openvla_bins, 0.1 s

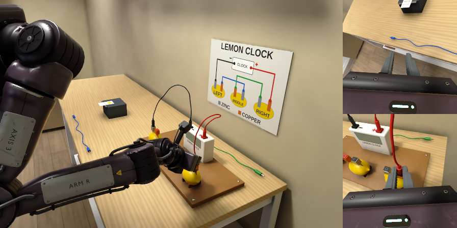R 73 150 786, 51 26 82, 79 25 -56, 12. L -550 -61 1104, 15 28 95, 65 70 -31, 25. Base. Camera 574, 0 -92 -40

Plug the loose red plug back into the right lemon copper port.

129 130 129 128 128 128 0 128 128 128 128 128 128 59 128 128 128
